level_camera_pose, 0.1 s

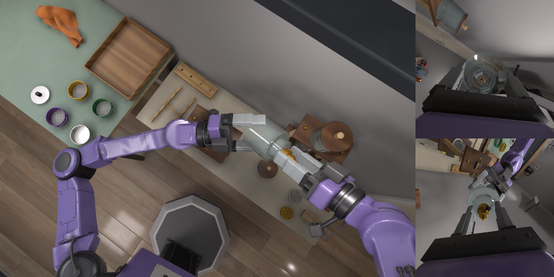R 177 514 33, -58 52 63, -78 -57 -24, 44. L 129 562 92, 97 -23 -3, -18 -84 51, 83. Base. Camera 1794, 0 99 14, 100 0 0
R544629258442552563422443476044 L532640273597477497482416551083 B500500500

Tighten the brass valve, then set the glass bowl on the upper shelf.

R544629258442552563421485440044 L532640273597477497482416551073
